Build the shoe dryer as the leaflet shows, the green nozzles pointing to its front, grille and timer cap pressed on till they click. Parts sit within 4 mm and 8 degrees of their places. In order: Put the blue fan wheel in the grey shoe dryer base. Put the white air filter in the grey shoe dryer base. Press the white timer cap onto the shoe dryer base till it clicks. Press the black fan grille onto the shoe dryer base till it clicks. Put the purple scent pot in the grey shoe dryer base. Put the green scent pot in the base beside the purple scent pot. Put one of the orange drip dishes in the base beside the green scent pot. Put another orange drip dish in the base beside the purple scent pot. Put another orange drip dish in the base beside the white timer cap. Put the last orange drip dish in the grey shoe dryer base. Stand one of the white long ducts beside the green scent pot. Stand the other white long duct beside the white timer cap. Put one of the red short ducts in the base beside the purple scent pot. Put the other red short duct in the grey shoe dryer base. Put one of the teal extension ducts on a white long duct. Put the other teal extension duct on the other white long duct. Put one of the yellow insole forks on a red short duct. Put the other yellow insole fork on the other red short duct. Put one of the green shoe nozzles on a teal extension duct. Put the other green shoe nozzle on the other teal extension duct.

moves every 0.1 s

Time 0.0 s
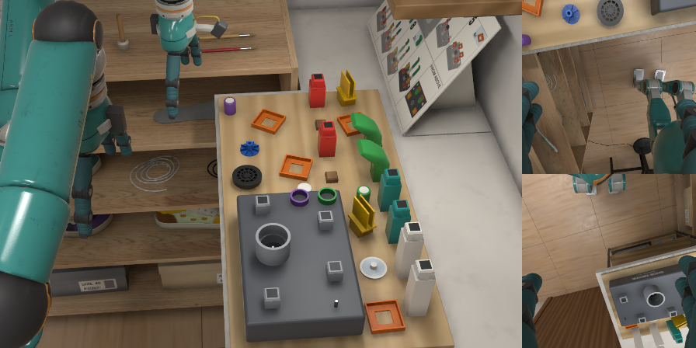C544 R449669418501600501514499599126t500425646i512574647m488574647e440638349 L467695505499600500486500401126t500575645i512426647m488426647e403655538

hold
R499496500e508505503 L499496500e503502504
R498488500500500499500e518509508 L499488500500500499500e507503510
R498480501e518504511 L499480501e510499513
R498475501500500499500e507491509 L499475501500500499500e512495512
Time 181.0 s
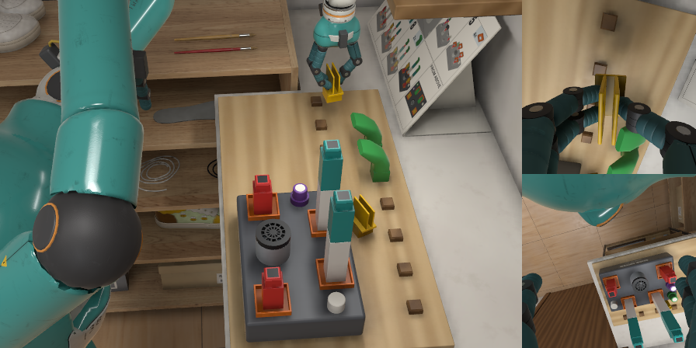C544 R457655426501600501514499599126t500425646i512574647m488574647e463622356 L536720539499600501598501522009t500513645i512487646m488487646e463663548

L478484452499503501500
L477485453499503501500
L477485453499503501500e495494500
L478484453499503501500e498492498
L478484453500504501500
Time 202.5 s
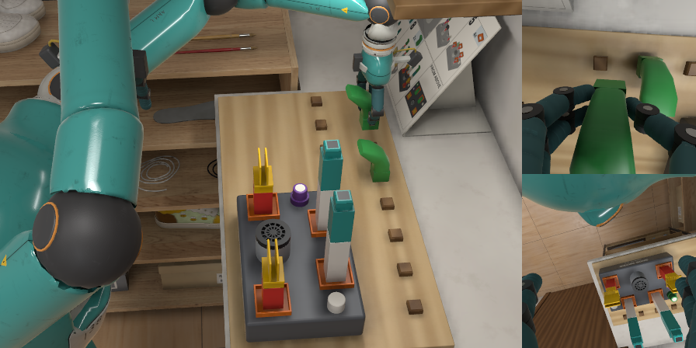C544 R457655426501600501514499599126t500425646i512574647m488574647e463622356 L553724520500600501508501400026t500521645i512479647m488479646e481667537

L473465473
L471468470500501500500
L469470468
L468472467
L467474466
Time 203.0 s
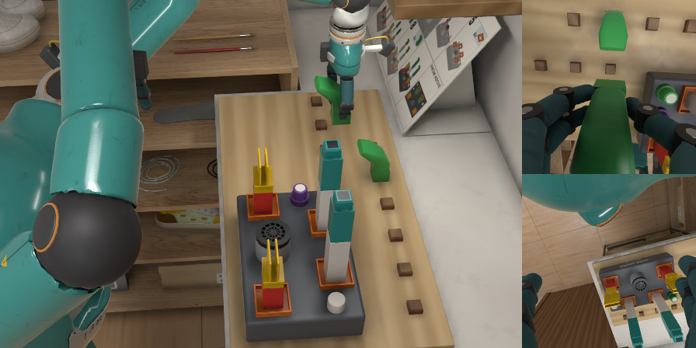C544 R457655426501600501514499599126t500425646i512574647m488574647e463622356 L535705501501600502507502400026t500521645i512479647m488479646e474661540

L468476465
L469476465
L469475464e502488493
L471475462e505485489
L475476459
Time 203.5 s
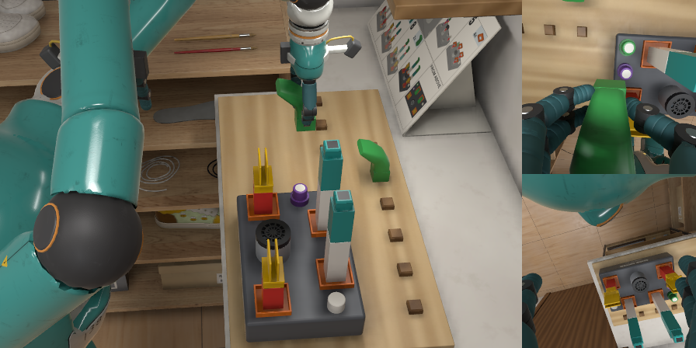C544 R457655426501600501514499599126t500425646i512574647m488574647e463623356 L520693483501600502507502400026t500521645i512479647m488479646e473655538

L480477457
L488479455
L496480453
L507483451e523484461
L517487452500501500500
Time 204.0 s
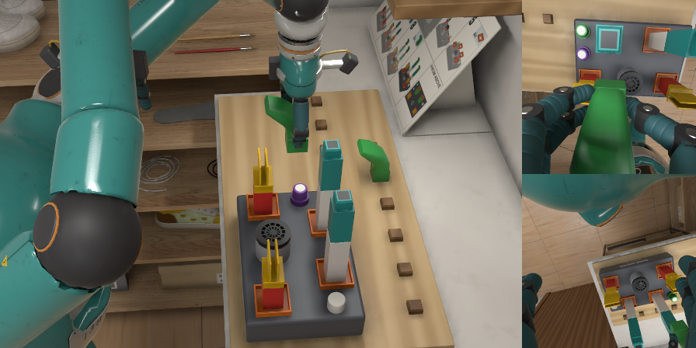C544 R457655426501600501514499599126t500425646i512574647m488574647e463622356 L516680455500600502507502400026t500521645i512479647m488479646e484646521

L524491455e520487455
L527494459e515487456
L525494465e511491461
L521497471e511497465
L516500478e507499475
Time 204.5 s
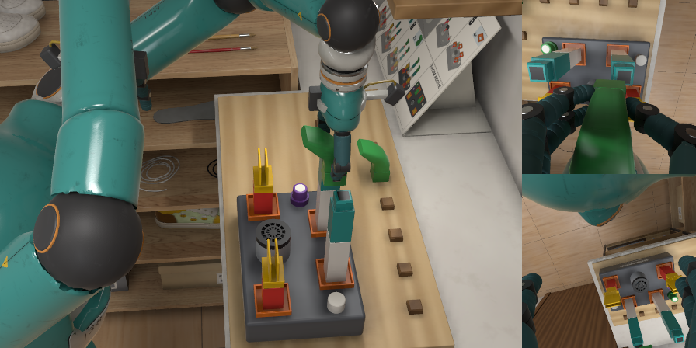C544 R457655426501600501514499599126t500425646i512574647m488574647e463623356 L529678435500600502506502400026t500521645i512479647m488479646e493641498

L511504485e505501484
L506504493
L502502498
hold
hold
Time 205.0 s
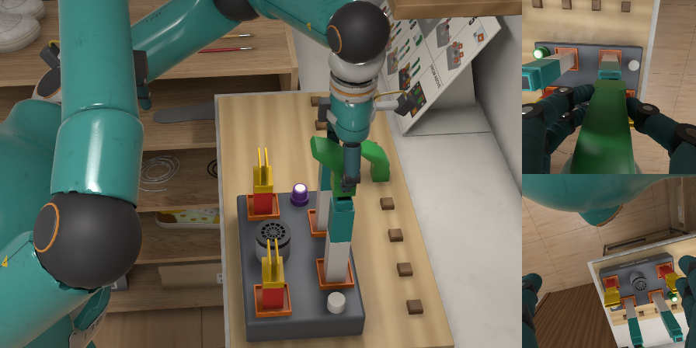C544 R457655426501600501514499599126t500425646i512574647m488574647e463623356 L531679433500600502506502400026t500521645i512479647m488479646e494642493

L501502499502500500500
L502505498505500500500e499495490
L502506499e498494493
L500505499e498496499
L500504501
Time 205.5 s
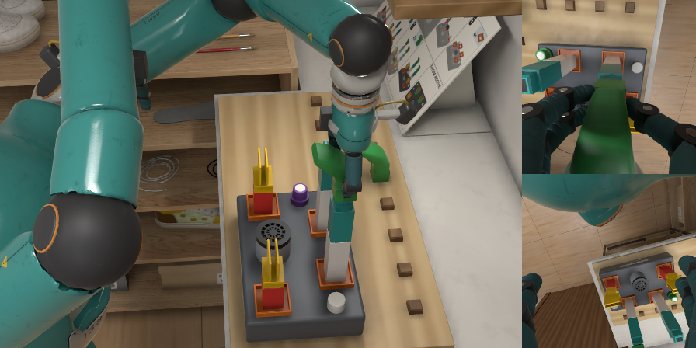C544 R457655426501600501514499599126t500425646i512574647m488574647e463622356 L531681432500600506506506400026t500521645i512479647m488479646e494640491

L500504501
L500506500
L500505500
L500506500
L500507500
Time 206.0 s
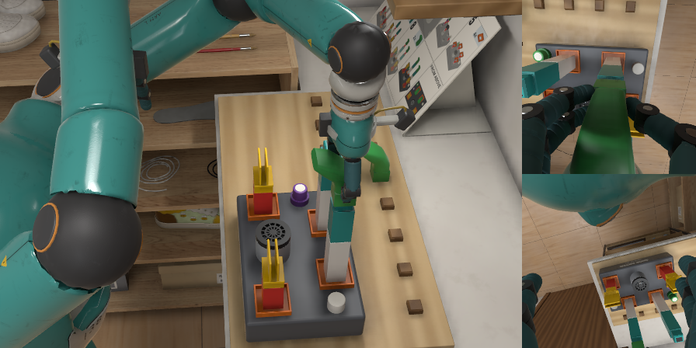C544 R457655426501600501514499599126t500425646i512574647m488574647e463622356 L531684432500600506506506400026t500521645i512479647m488479646e494641492

L500508500
L500508500
hold
L500501500
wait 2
Lt500490496i500509497m500509497
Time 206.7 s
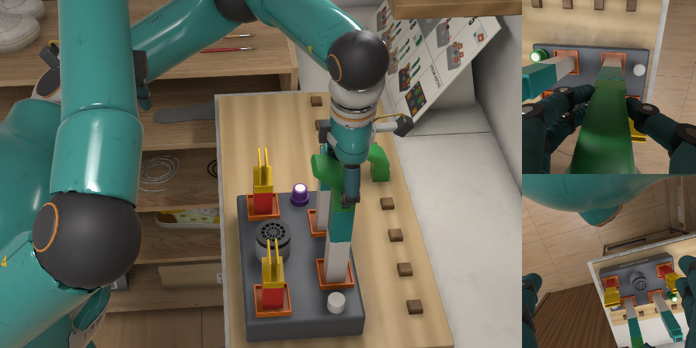C544 R457655426501600501514499599126t500425646i512574647m488574647e463622356 L532687432500600506506506400026t500521645i512479647m488479646e495642493

Lt500501500i500501500m500501500
Lt500501500i500498500m500499500
Lt500502500i500497500m500497500
Lt500503500i500496500m500496500
Lt500508500i500492500m500492500
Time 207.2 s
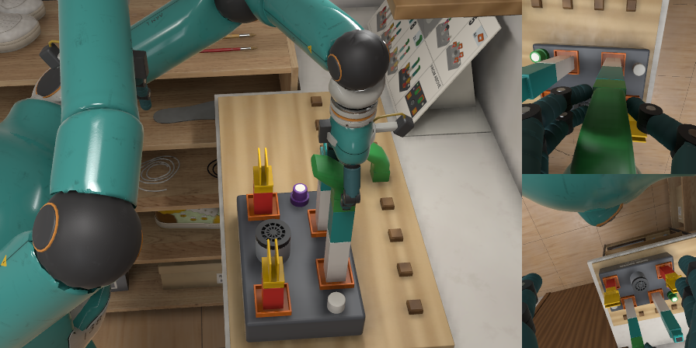C544 R457655426501600501514499599126t500425646i512574647m488574647e463622356 L532687432500600506506506400032t500525645i512476647m488476647e495642493

Lt500511500i500489500m500489500
hold
hold
hold
L506498500
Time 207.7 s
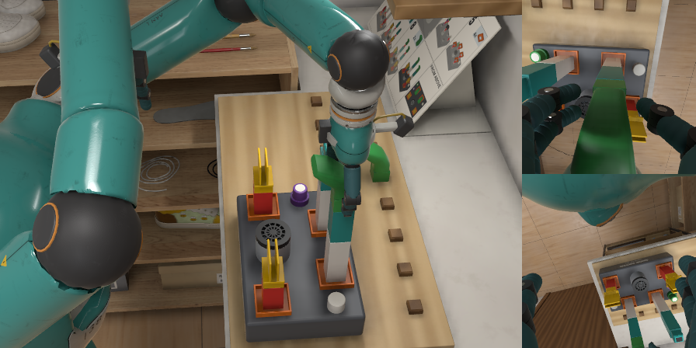C544 R457655426501600501514499599126t500425646i512574647m488574647e463622356 L532687432500600506506506400053t500535645i512465647m488465647e495642493

L516495501
L527493504
L535492508
L535498517
L529509532
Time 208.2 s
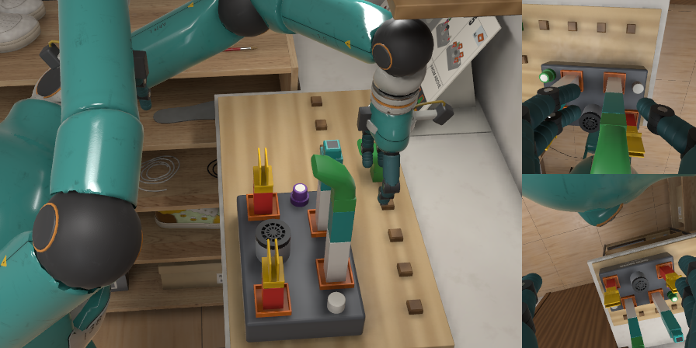C544 R457655426501600501514499599126t500425646i512574647m488574647e463622356 L546684436500600506506506400054t500536645i512465647m488465647e497645486

L522517544499500499500
L516521549
L512523549499500500500e495510536
L510524548
L509524547499499500500
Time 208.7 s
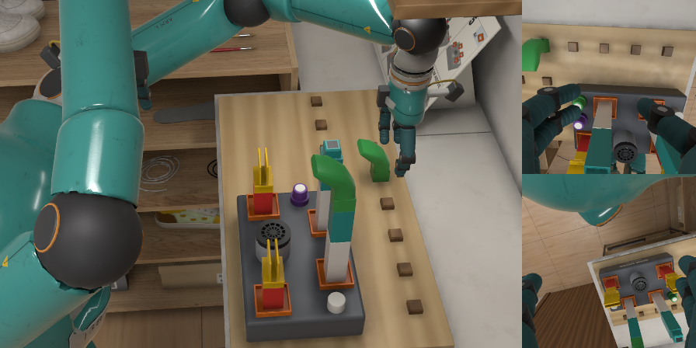C544 R457655426501600501514499599126t500425646i512574647m488574647e463623356 L555696462500600504506504400054t500536645i512465647m488465647e496651503

L509525548
L509525549499500500500
L509524548
L509525547499500500500
L509527545
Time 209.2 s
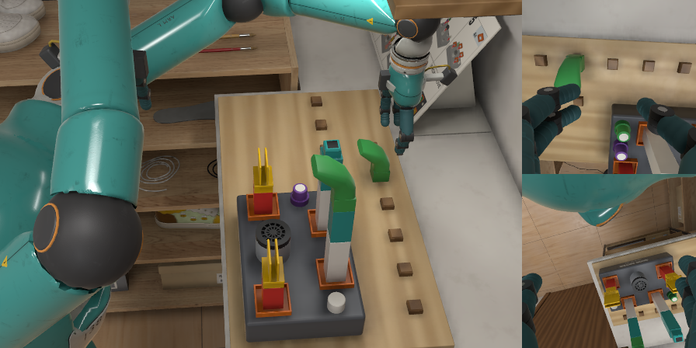C544 R457655426501600501514499599126t500425646i512574647m488574647e463623356 L560709488499600502507502400054t500536645i512465647m488465647e493659518

L508527540
L506526532500500499500e496508511
L504523522
L503521513
L501516506500500500500
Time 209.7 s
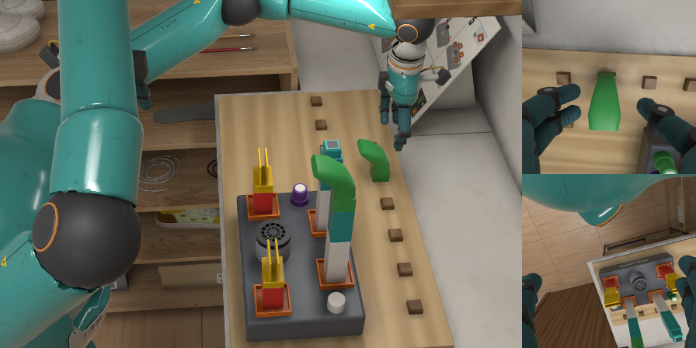C544 R457655426501600501514499599126t500425646i512574647m488574647e463622356 L563723504500600502507502400054t500536645i512465647m488465647e491664523

hold
hold
L500499500
hold
L500504500t500495500i500505500m500505500
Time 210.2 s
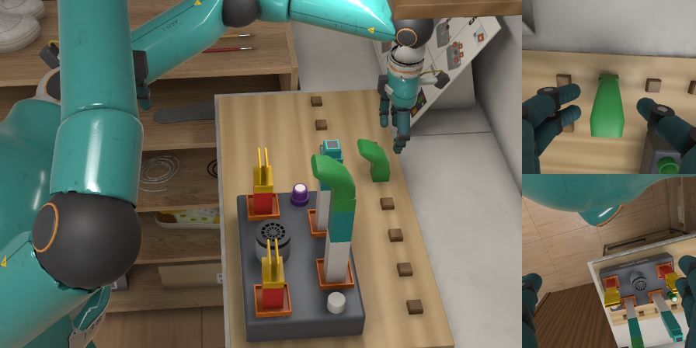C544 R457655426501600501514499599126t500425646i512574647m488574647e463622356 L563725504500600502507502400054t500536645i512465647m488465647e491665524

L500511500
L499517500i500505500m500505500
L499520500499499500500t500497500
L497522500t500491498i500508498m500507498
L496524500t500497499i500503499m500503499
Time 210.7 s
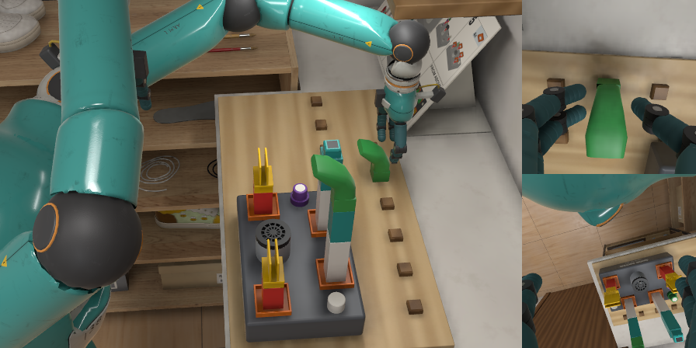C544 R457655426501600501514499599126t500425646i512574647m488574647e463622356 L563733504500600501508501400043t500530645i512470647m488470647e491669525

L496522500t500501500i500499500m500500501
L495519499t500504501i500497501m500497501
L495515499t500503501m500498501
L495511500
L496507500
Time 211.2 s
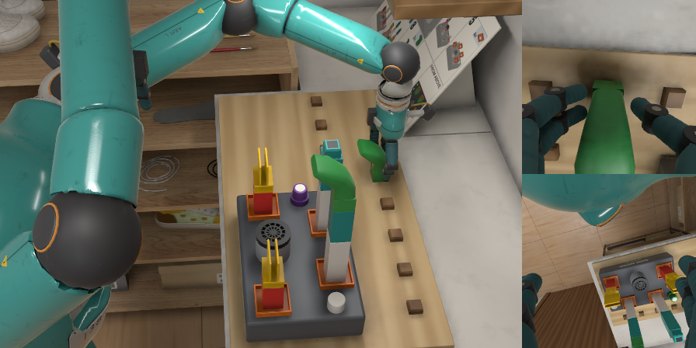C544 R457655426501600501514499599126t500425646i512574647m488574647e463622356 L560743504500600501507501400042t500530645i512471647m488471647e490672528

hold
hold
hold
Lt500496500i500505500m500505500
hold
Lt500496500i500505500m500506500
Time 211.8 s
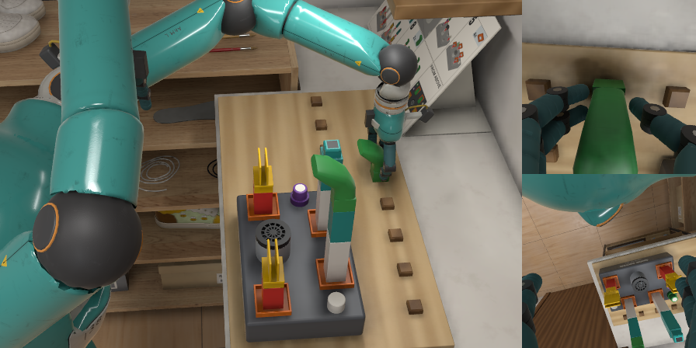C544 R457655426501600501514499599126t500425646i512574647m488574647e463622356 L559744504500600501507501400036t500527645i512474647m488474647e490672528

Lt500496500i500505500m500506500
Lt500496500i500505500m500506500
Lt500496500i500505500m500506500
Lt500499500i500501500m500502499
Lt500491497i500506498m500507497
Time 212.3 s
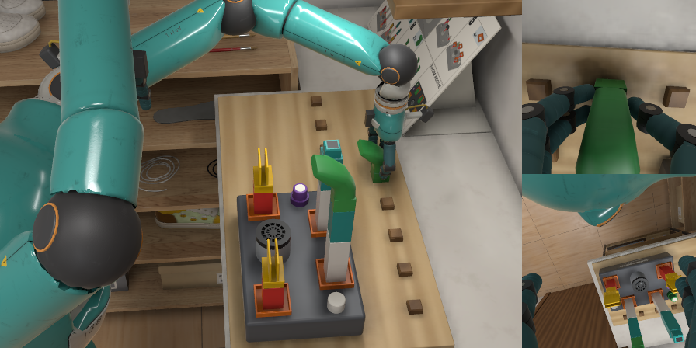C544 R457655426501600501514499599126t500425646i512574647m488574647e463622356 L559744504500600501507501400029t500525646i512479647m488478647e490672528

Lt500483494i500512496m500513495
Lt500478491i500516494m500517494
L500496500
L500488500i500516494m500518494
L500478500
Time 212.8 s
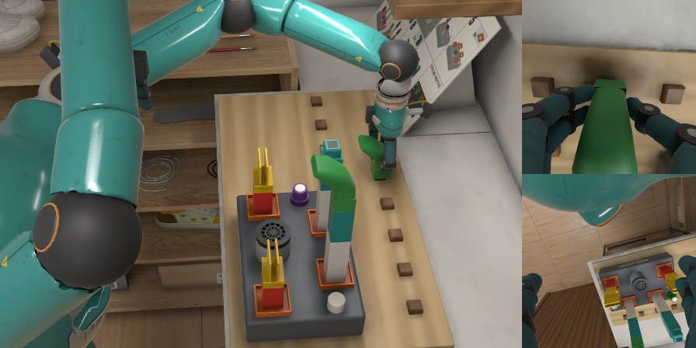C544 R457655426501600501514499599126t500425646i512574647m488574647e463622356 L559741504500600501507501400026t500522645i512480646m488479647e489671528

L499471500
L498463499
L497458498
L495453496e497479497
L492451494
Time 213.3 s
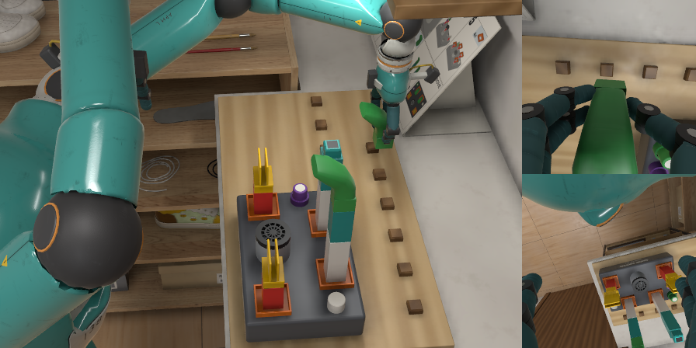C544 R457655426501600501514499599126t500425646i512574647m488574647e463622356 L558721503500600501508501400026t500522645i512480646m488479647e487663528

L488452491501500501500
L484453488
L479456484
L475462480
L471467477
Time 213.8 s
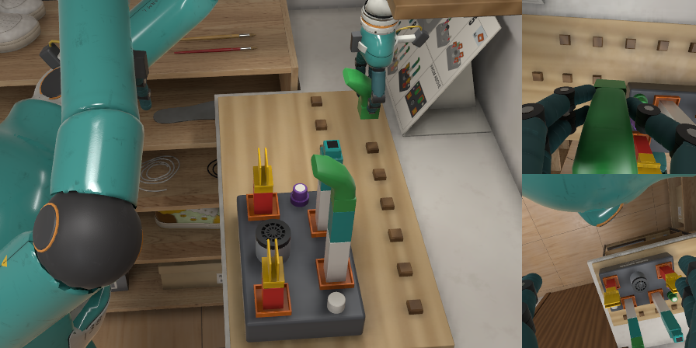C544 R457655426501600501514499599126t500425646i512574647m488574647e463622356 L547694494500600502508502400026t500522645i512480646m488479647e483654528

L468470474
L468473471
L469475468e495485495
L474478464e499485490
L481481461e506486483
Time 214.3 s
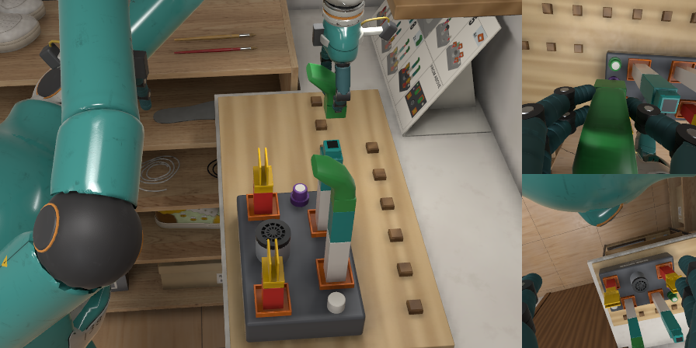C544 R457655426501600501514499599126t500425646i512574647m488574647e463623356 L531680477500600502508502400026t500522645i512480646m488479647e480646527

L490486461
L498492464
L502498471
L502502478
L501504486
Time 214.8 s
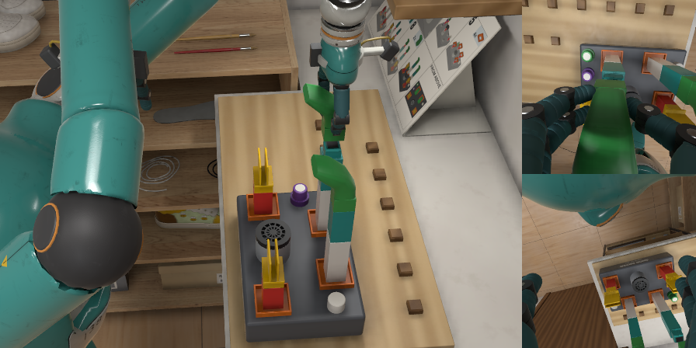C544 R457655426501600501514499599126t500425646i512574647m488574647e463622356 L529678460499600502508502400026t500522645i512480646m488479647e485643516

hold
hold
hold
hold
L501502500502500500500
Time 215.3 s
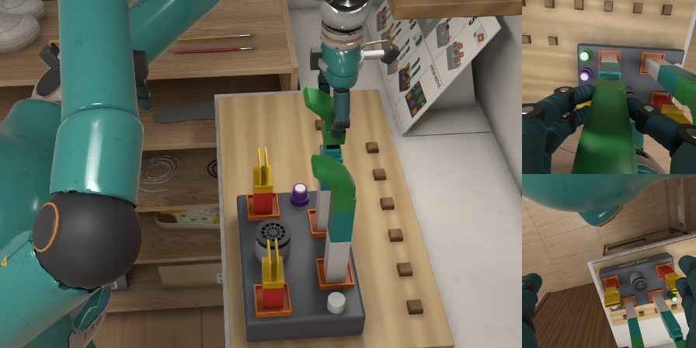C544 R457655426501600501514499599126t500425646i512574647m488574647e463622356 L530678460500600502508502400026t500522645i512480646m488479647e486643515

L501504500504501499500
L500505499
L500505499501500500500
L500505500
L500505501
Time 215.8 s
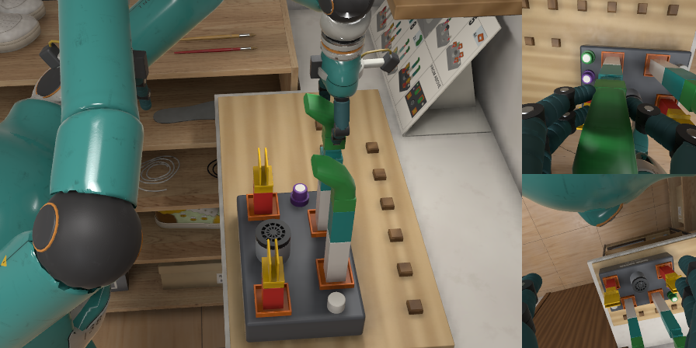C544 R457655426501600501514499599126t500425646i512574647m488574647e463622356 L530681460500600506507505400026t500522645i512480646m488479647e487643514

L500504501
L500504500
L500506500
L500508500
L500508500
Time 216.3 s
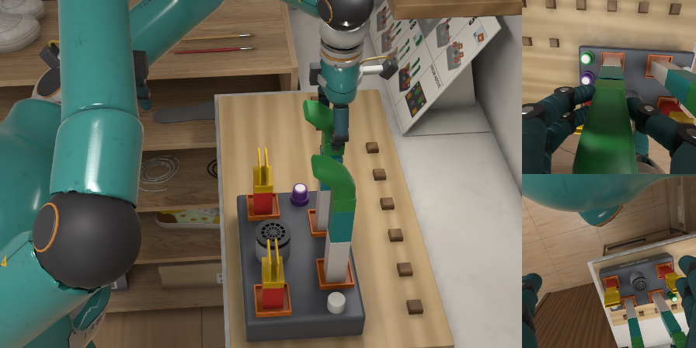C544 R457655426501600501514499599126t500425646i512574647m488574647e463622356 L530685460500600505507505400026t500522645i512480646m488479647e487644515

L500507500
L500504500
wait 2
L500500500t500485495i500513496m500514496
Lt500495499i500504499m500505499
Lt500501500i500499500m500499500
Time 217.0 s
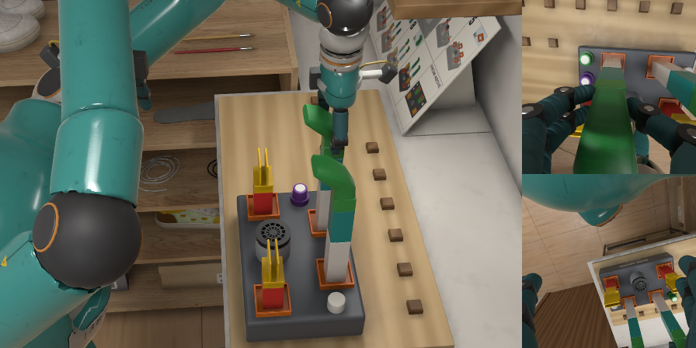C544 R457655426501600501514499599126t500425646i512574647m488574647e463622356 L530686460500600505507505400027t500523645i512479647m488479647e487645516

Lt500502500i500498500m500498500
Lt500503500i500497500m500497500
Lt500504500i500496500m500496500
Lt500512500i500488500m500488500
Lt500509500
hold
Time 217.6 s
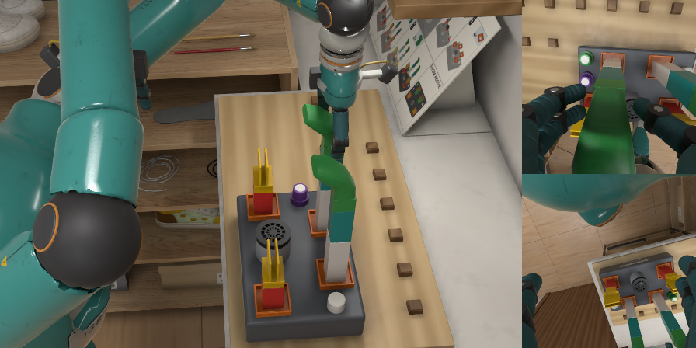C544 R457655426501600501514499599126t500425646i512574647m488574647e463622356 L530686460500600505507505400048t500534645i512469647m488468647e487645516

Lt500502500
L499500500
L491498499
L481495498e492493505
L473492498t500501500
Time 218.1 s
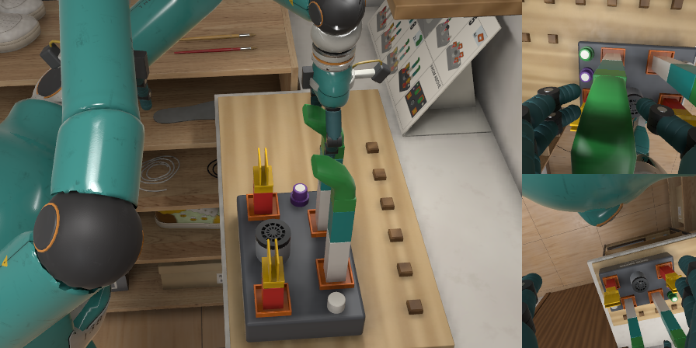C544 R457655426501600501514499599126t500425646i512574647m488574647e463622356 L527686460500600505507505400053t500535645i512465647m488465647e485644517

L467490498
L462489500
L458488503
L458488507499500501500
L461488511498500501500e479496519
